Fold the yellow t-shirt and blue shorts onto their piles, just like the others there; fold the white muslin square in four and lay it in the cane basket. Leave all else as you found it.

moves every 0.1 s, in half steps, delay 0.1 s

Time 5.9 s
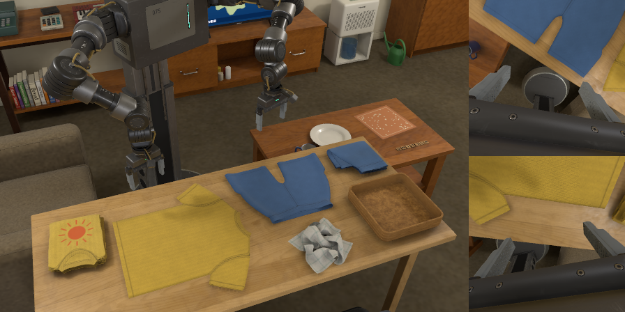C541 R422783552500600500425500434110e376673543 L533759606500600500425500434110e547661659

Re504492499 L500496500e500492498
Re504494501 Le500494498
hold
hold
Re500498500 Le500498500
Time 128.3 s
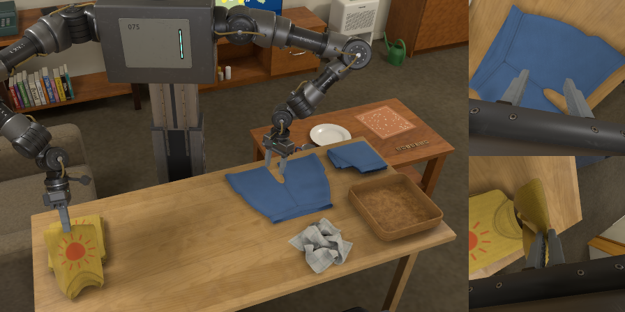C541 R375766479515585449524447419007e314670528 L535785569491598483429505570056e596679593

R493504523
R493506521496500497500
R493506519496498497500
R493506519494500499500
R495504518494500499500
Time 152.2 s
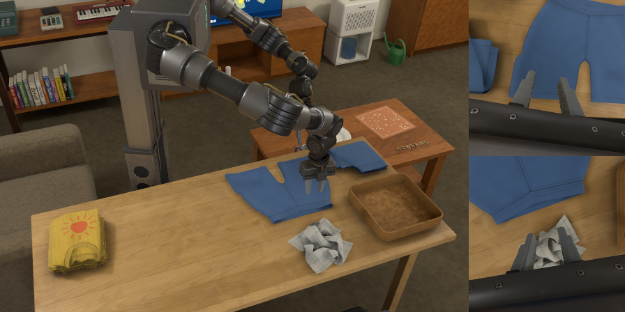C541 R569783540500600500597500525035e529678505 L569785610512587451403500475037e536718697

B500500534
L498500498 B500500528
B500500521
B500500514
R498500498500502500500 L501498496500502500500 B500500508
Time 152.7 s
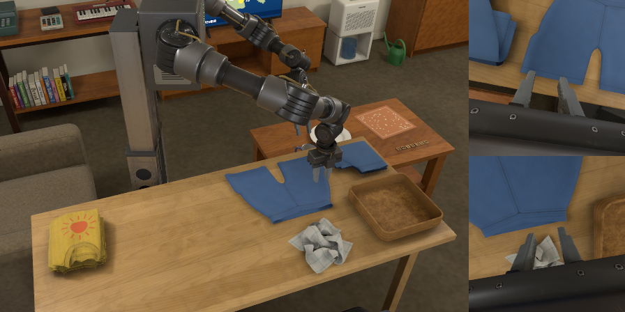C541 R577783555500600500594500535035e542678517 L569785624517587453406500465037e525718708

hold
L500500498
hold
hold
hold
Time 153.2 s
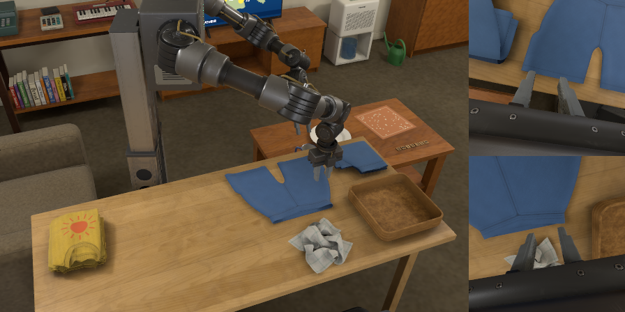C541 R577783556500600500594500535035e543678518 L569785625517587453406500465037e524717709

R506506499 L506504499
R512514498 L515510496498500500500
R517520496500500502500 L521514495496500499500
R517522496 L523518495496500499500
R518524499 L523520495496500499500
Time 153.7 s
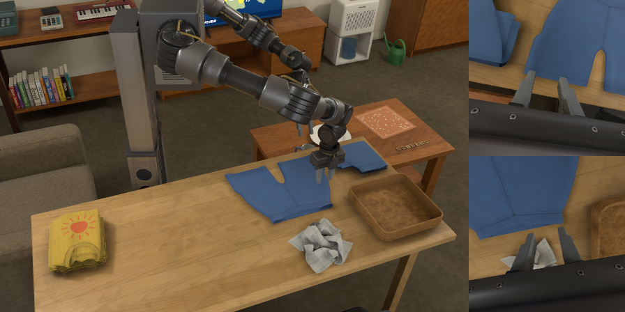C541 R579786555500600500594500535035e544680520 L572787624517586452406499465037e525718708

R518526499498500502500 L523520495496500499500
R521528497 L523522495496500499500
R519530497 L523524495496498499500
R517532496500500502500 L521528495494498501500
R514534498 L517530494
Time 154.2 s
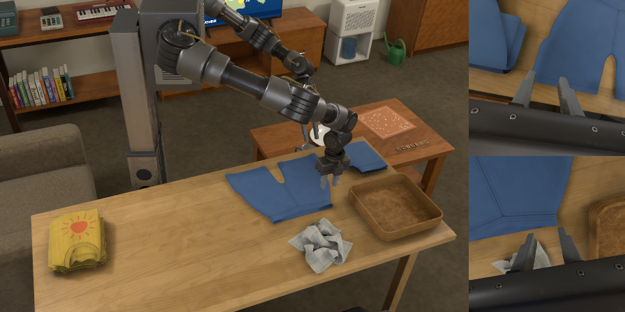C541 R584793554498600499594502535035e544685527 L578793623518584449407498464037e526718703

R510534499 L513530496496500499500
R510534499500498500500 L510530497496500499500
R506534499 L508530497496500499500
R506534501498500500500 L506530499
R504534501 L502530498
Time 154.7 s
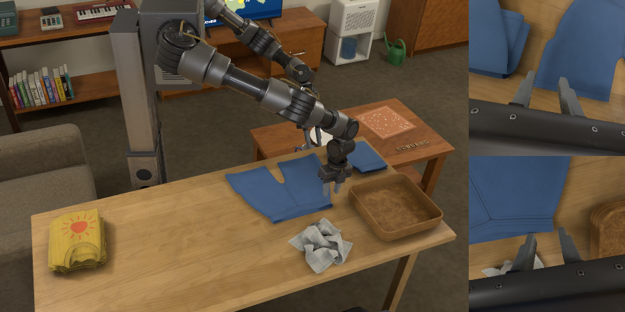C541 R587802554497600499593503536035e544693536 L582801622517582445407496465037e526720697

R504532503500500500500 L504528499
R502530500 L502528498
R502528500 L502526498
R500526498 L500524500
R502522500 L502520500
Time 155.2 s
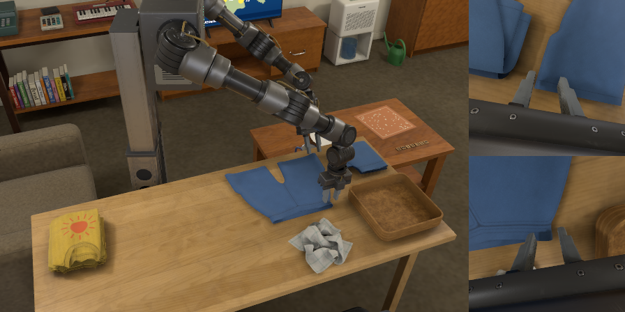C541 R587810554496600499593504536035e542701546 L582808621518582445407496465037e525721691

R500514500 L500514502
hold
hold
hold
L500500498
R500502498 L500502498
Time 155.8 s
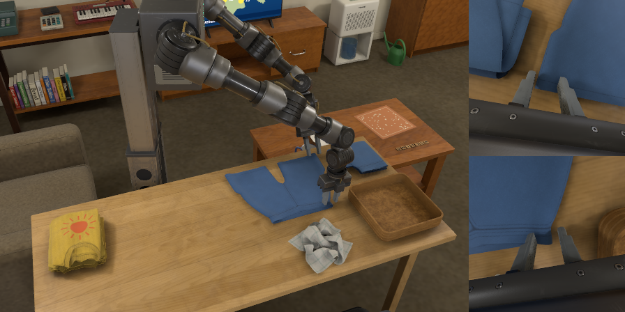C541 R588812554497600499593503536035e540704551 L582811621518582445407496464037e525722689

R500504498 L500504498
R500506500 L500504500
R500504500 L500504498
R500504498 L500504498
R500504498 L500504498
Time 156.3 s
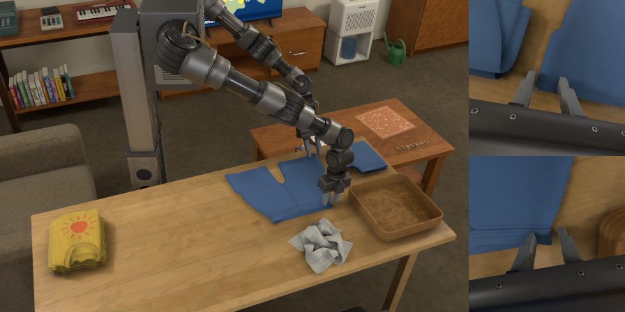C541 R588813554497600499593503536035e539706553 L582812621518582445407496465037e525722687

R500504498 L500504500
R500504498 L500504500
R500504500 L500504500
R500506500 L500504498
R500506498 L500504498
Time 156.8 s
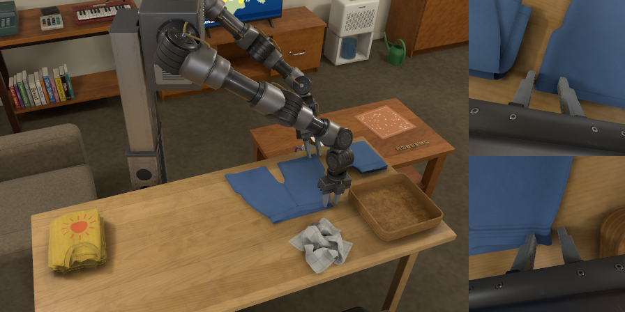C541 R588814554497600499593503536035e538708555 L582813621518582445407497464037e525722686

hold
R500504498 L500504498
R498504498500500500497 L498504498500500500496
hold
R496504497500500500493 L496504499500500500493
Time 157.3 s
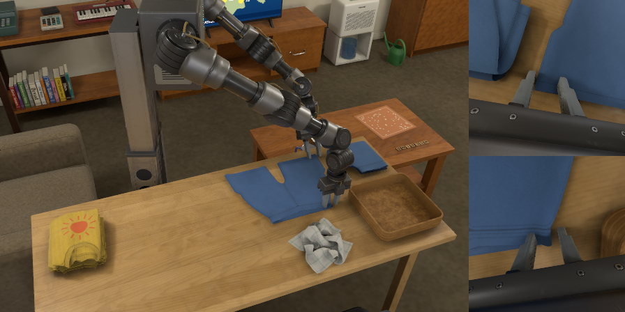C541 R588815553497600499593504536034e537709556 L582813620518582445407497465036e525722684

L496504499
R496504497500500500497 L496504499500500500495
L496504499
R496504497500500500496 L496504499502500500497
R494504497 L494506499
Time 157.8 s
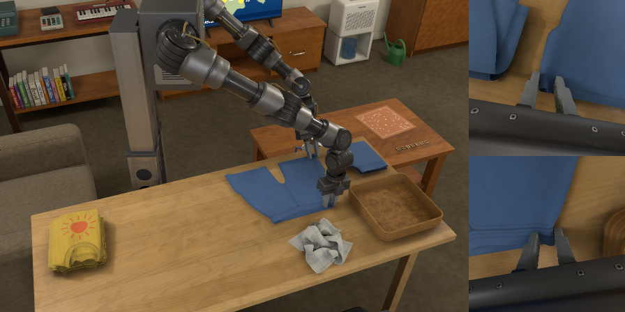C541 R587815553496600499593504536021e537708555 L582813620518582445407497465022e525722685

R496506497500500500496 L494506499500500500496
R496504497 L494506499
R496504497500500498496 L494506499500500500496
R496506497
R494506497500500500496 L494506499502500502496
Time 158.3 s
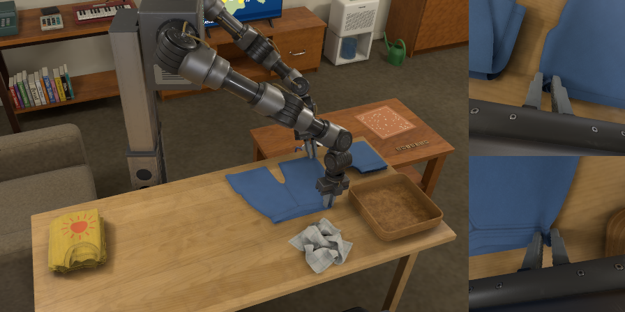C541 R586815553497600499593503536014e538707552 L581813619518581445406497465015e524723686

R494504497 L494506499
R494504497500500500497 L494506499502500500497
R494506497 L494506499
R494506497500500500497 L494506499500500502497
R494504497 L494506499
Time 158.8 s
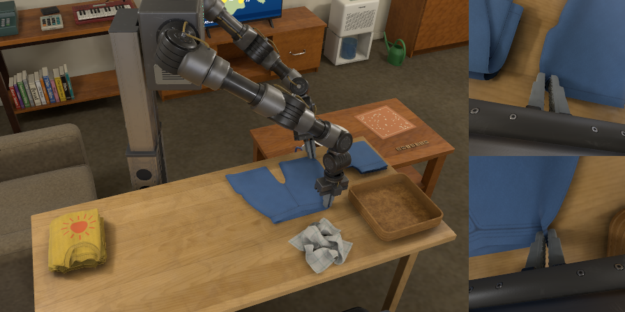C541 R585815552497600499593503536004e539706548 L580813619518582445406497465005e524724687

L494506499
R495504495 L494506501502500500500
hold
hold
L498506502
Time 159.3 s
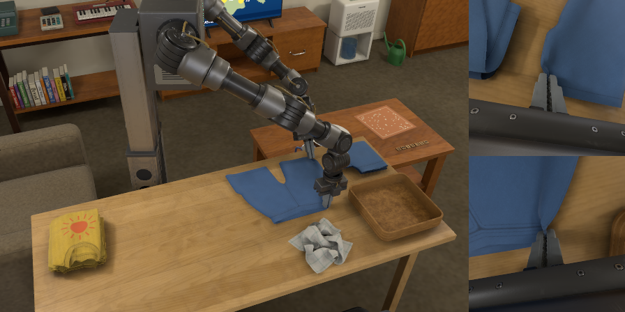C541 R584815552497600499593503536004e539705545 L579813619518581445407497465004e523724688

hold
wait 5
L498506500e487514490
Le478522487
Le474524484
L498506502e478520483
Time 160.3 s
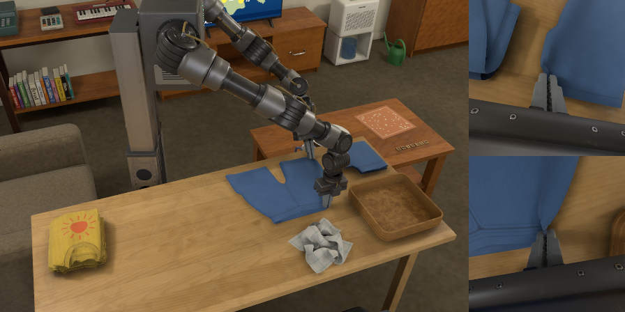C541 R584815552497600499593503536004e539705545 L579813619518581445407497465004e521726686

Le478520483
Le476520482
Le477520480
Le477518480
Le477518478
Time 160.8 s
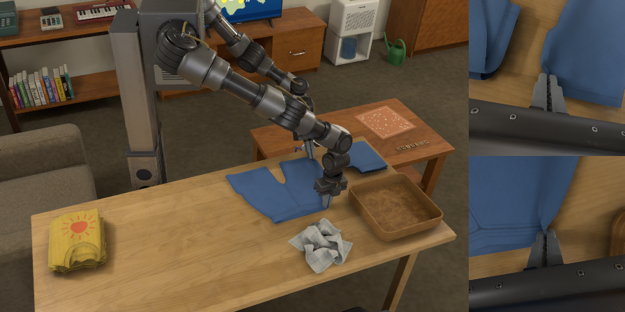C541 R584815552497600499593503536004e539705545 L579813619518581445407497465004e516731682

Le475516476
Le475516476
Le473516474
Le474516472
Le474514470
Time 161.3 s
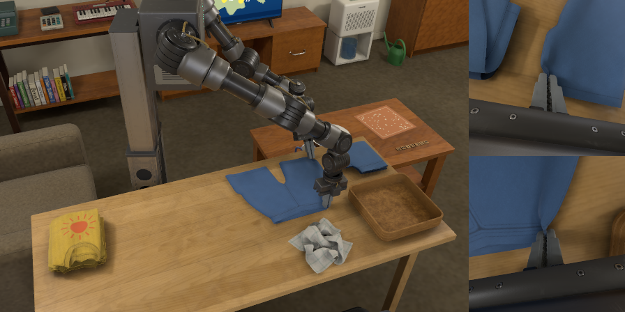C541 R584815552497600499593503536004e539705545 L579813619518581445406497465004e510735676

R496504497 L496504501e472514472
R492500497500500498500 L488496498502498498500
R489494494501500496500 L482488495505498495500
R487490494503500494500 L479480493505500493500
R487486494503500492500 L477476491503500492500
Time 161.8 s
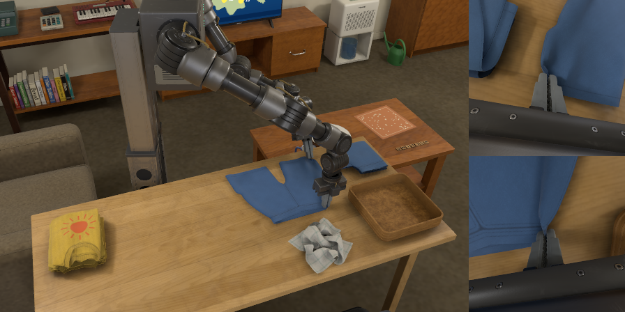C541 R583814552498600499593502536004e540703540 L577812618520582446407499464003e502740671

R488486496503500492500 L477474493503500492500
R488484496503500492500 L477474493503500492500
R486484496503500492500 L475474490503500492500
R485484494503500492500 L473474488503500492500
R483486493503500492500 L471472488503500490500
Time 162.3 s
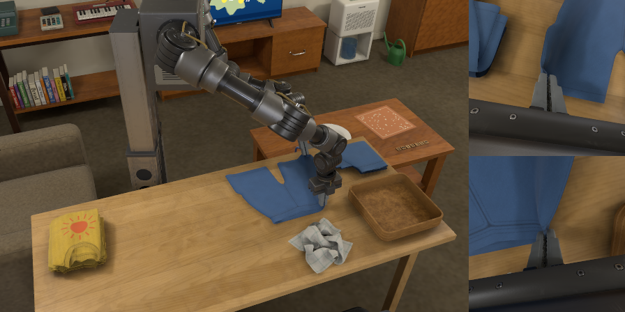C541 R580811550505600501593495536004e538699525 L571806616525582449407506464003e490745670

R483484493503500490500 L469472488503500490500
R481484493505500491500 L467474489503500490500
R481484491505500491500 L466472487503500490500
R481484491503500490500 L466472487503500490500
R479484493503500490500 L464470487506500489500
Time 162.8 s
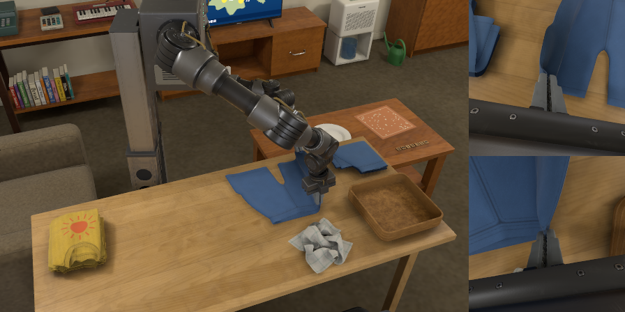C541 R576807549513599505592486535004e534696512 L564798613532581451408515464003e478749670

R477482493503500490500 L462468486506500489500
R475482492505500491500 L462468484504500488500
R477480493506500489500 L460468482504500488500
R475482490504500488500 L458468484504500488500
R475484490504500488500 L458468484504500488500
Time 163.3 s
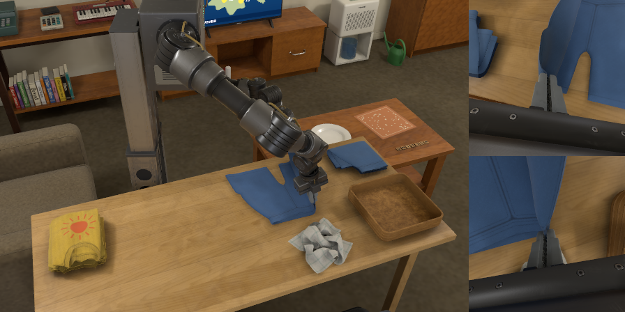C541 R570802547522597508591477535004e528693501 L554790609540580455410525465003e467752674

R473486490504500488500 L456472484504500488500
R473488490506500489500 L454476481504500488500
R475490490506500489500 L454484481504500488500e500500542
R477496491504500488500 L454492481504500486500e508498540
R477500493504500488500 L454500481504500486500e516496533
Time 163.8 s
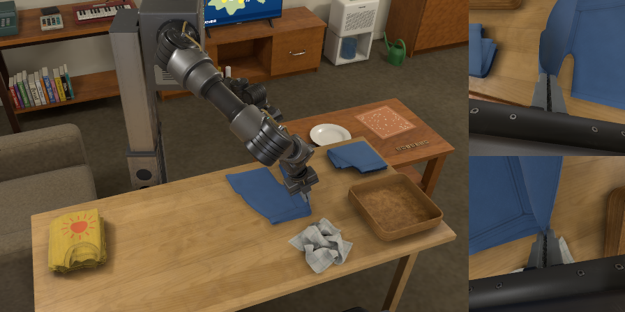C541 R563798544531594512588467534004e521692491 L543784604548577457413535466003e463752684

R477502493506500489500 L454506483504500486500
R477502491506500489500 L454510483504500486500
R477506491504500488500 L450516483506500487500
R479506491504500488500 L450520483506500487500
R479506493504500488500 L452522483504500486500
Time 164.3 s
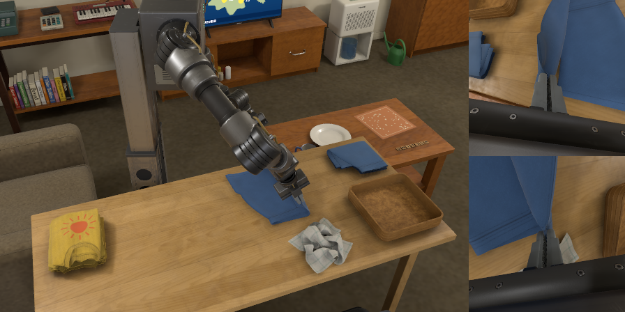C541 R558799542540590515584457532004e513694484 L530785600556572460417547468003e465752688

R479506493506500489500 L456522484504500486500
R481508493503500490500 L460522486504500486500
R481510493503500490500 L460524486504500488500
R483508493504500488500 L464524487503500490500
R481508493504500488500 L466524487503500490500
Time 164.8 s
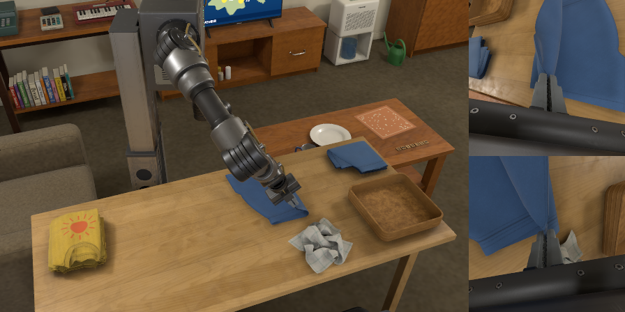C541 R553801540548586518580449531004e505697481 L519791596564567462423557471003e457753683

R483510493503500490500 L469524488503502490500
R483512493503500490500 L467528487501502490500e485500490
R485512494503500490500 L471528490501502492500
R485514494503500492500 L475528492501500492500
R486514496503500492500 L477528493501500492500
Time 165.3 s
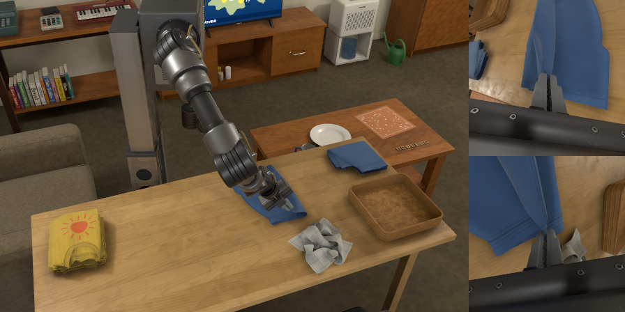C541 R548804538555581521575441529004e499701479 L511798592569562463428564473003e452753680

R486514496503500492500 L477530493501502492500
R486514496503500492500 L477530493503502494500
R489514494503500492500 L481528493503502494500
R488514496503500492500 L483526493501500494500
R490512497 L484522496501500496500
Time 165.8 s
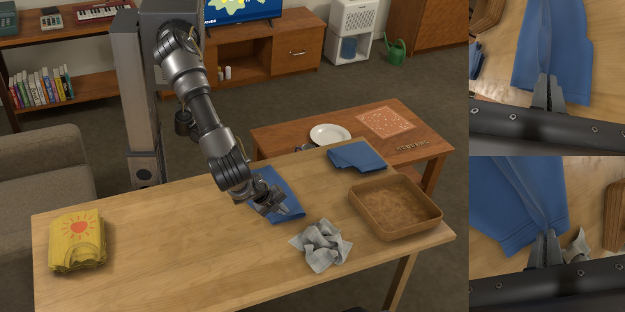C541 R545807537560577523572436527004e495705480 L506805590573558463432569474003e448752676

R494506497501500496500 L490512497
R498502500
hold
hold
hold
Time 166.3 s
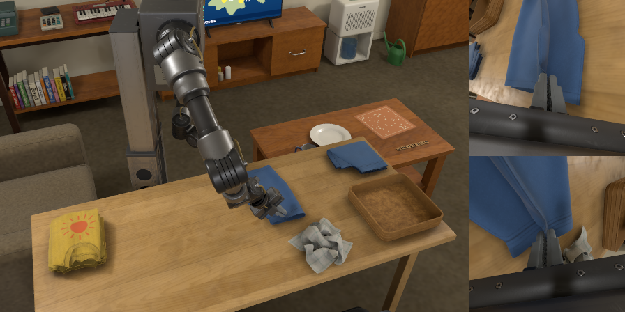C541 R544809536562575524570433527004e494707480 L504808589574557463433570475003e446752674

L500500500500500498500
hold
hold
R496500499 L494502501
R494502499 L490502499498502500500
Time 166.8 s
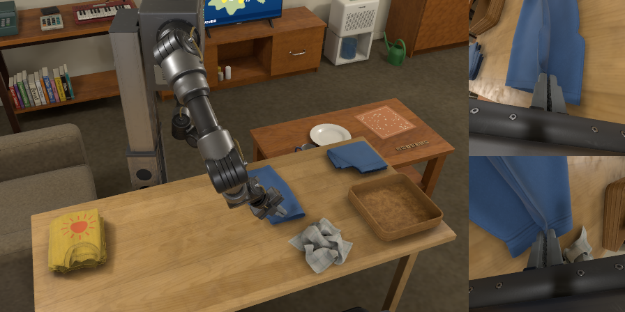C541 R544809536562575524570433527004e494707480 L504808589574556463434571475003e446752674

R490504497 L486502498
R488502496 L486502498
R488502496 L484504498500502498500
R488502496 L484504496498502498500
R488504496 L484504498
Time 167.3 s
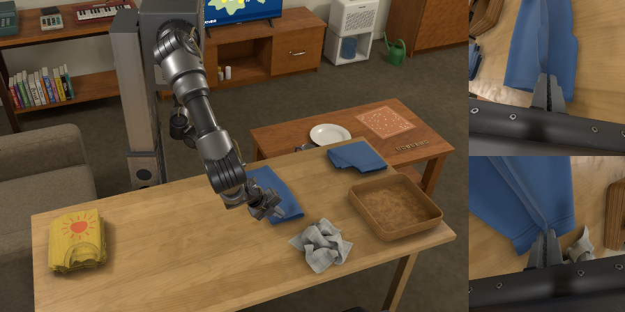C541 R541809536562575524570433527004e493707480 L501809589574555462434571475003e445752674

R490502499 L488502498
R494502499500500498500
L498500500
hold
hold
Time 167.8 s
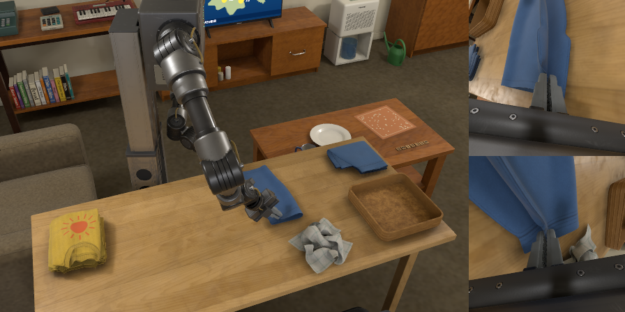C541 R539810535563574524569433527004e491708480 L498809588574555461434571475003e443752673

hold
R500498500500500500510 L500500500500500500509
R500498500500500500508
hold
hold
hold
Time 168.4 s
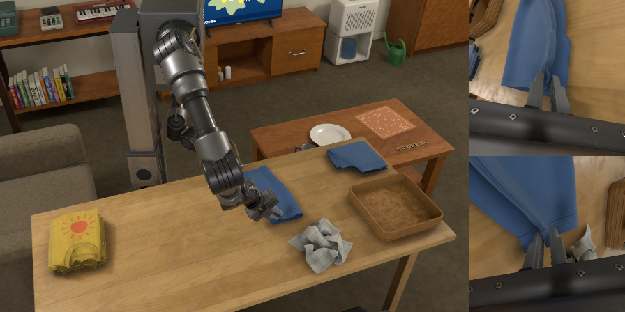C541 R539810535563574524569433527012e491708480 L498809588574555461434571475012e443752673

hold
R500500500500500500509 L500500502500500500508
hold
hold
hold
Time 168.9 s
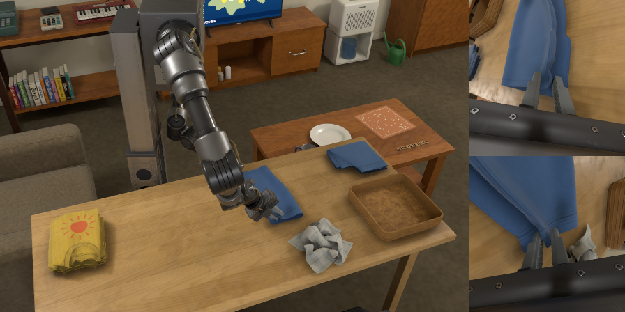C541 R539810535563574524569433527020e491708480 L498809588574555461434571475020e443752673

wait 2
R492498499 L492498499498502500500
R479496493e497494493 L480494497498502502500
R467494487 L470488498495502505500
R466490487 L468484499493504507500
R467486487499500504500 L471482506493504509500
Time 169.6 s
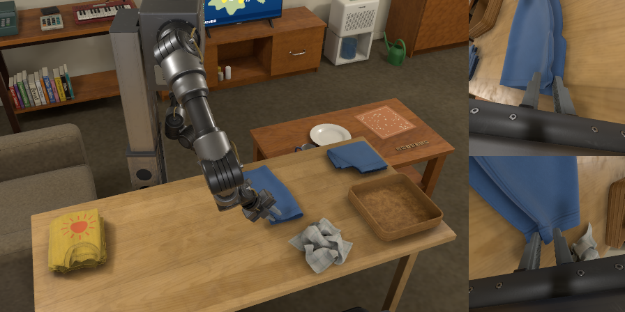C541 R536809534563574524569433527021e490707478 L495808588573555459433569474020e442752675

R475484492499500508500 L480480511492502511500
R485480494496500512500 L488478514492502513500
R490476497494500515500 L491478517494502515500e509500538
R492470497493500517500 L493476517494500515500e511500536
R494470499494500515500 L495478518494500513500e507500533
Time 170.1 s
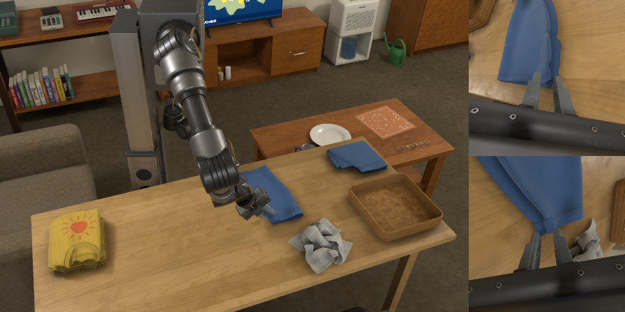C541 R530805532557579522574439528021e488701474 L490803591566560454425560472020e441752684

R496472499494500513500 L500480516494500513500
R498472500496500514500 L504480515494500511500
R500480500497500510500 L504484513495500507500
R500490500499500506500 L503492507
hold
